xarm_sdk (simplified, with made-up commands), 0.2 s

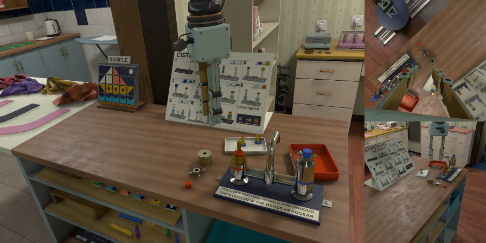R 788 -51 1061, 1 0 -100, 75 66 1, 51. Camera 141 -331 1399, 77 45 -46, 46 -88 -10
arm.set_servo_cartesian([787.8, -51.3, 1061.2, 179.4, 0.5, 131.1])
arm.set_gripper_position(244)

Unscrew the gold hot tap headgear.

arm.set_servo_cartesian([775.9, -77.5, 1069.5, 179.9, -0.2, 109.6])
